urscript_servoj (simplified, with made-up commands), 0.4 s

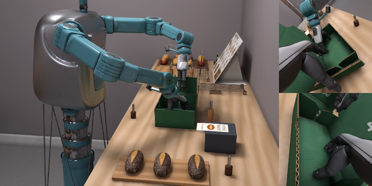R joints 79 45 -97 97 67 -35 12, 517 -145 16, 1 1 -100, 67 74 1, 72, tips 15 0 124, 21 89 125, 4 86 125. L joints 95 23 -96 79 108 -56 -36, 520 30 128, 1 9 -100, -7 99 9, 96, tips 15 14 122, 21 -102 126, 4 -106 126. Torso joints 317. Base. Camera 589 -1724 593, -15 95 -28, 99 15 0
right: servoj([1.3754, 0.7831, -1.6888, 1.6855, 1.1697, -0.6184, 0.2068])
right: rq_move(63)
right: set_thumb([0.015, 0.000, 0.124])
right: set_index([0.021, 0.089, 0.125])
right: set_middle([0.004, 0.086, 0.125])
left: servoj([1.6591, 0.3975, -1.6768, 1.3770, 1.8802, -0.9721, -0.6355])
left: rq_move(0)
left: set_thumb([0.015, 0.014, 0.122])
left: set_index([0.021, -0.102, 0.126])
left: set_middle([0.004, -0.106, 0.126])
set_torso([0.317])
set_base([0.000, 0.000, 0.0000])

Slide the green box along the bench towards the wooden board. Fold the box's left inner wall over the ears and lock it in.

right: servoj([1.3490, 0.7779, -1.7011, 1.6627, 1.1641, -0.5923, 0.1934])
right: rq_move(102)
right: set_thumb([0.016, 0.008, 0.125])
right: set_index([0.021, 0.087, 0.126])
right: set_middle([0.004, 0.087, 0.125])
left: servoj([1.6322, 0.5736, -1.6149, 1.4517, 1.9348, -0.9790, -0.7331])
left: rq_move(78)
left: set_thumb([0.015, -0.009, 0.125])
left: set_index([0.021, -0.089, 0.125])
left: set_middle([0.004, -0.088, 0.126])
